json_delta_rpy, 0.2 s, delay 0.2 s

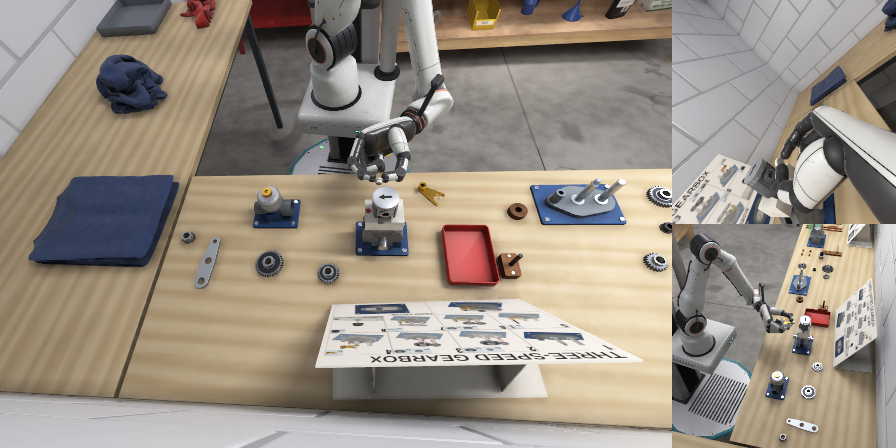R 510 192 167, 99 10 -11, 11 -99 3, 3, tips 24 48 155, 26 80 157, 9 64 89, -15 61 80, -31 60 72. Camera 921 226 721, -46 -16 -87, -19 98 -8

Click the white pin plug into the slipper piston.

{"arm": {"position": {"x": 4.7, "y": 3.1, "z": -0.5}, "rotation": {"roll": 0.7, "pitch": -0.6, "yaw": -0.5}, "grip": 0.00}}
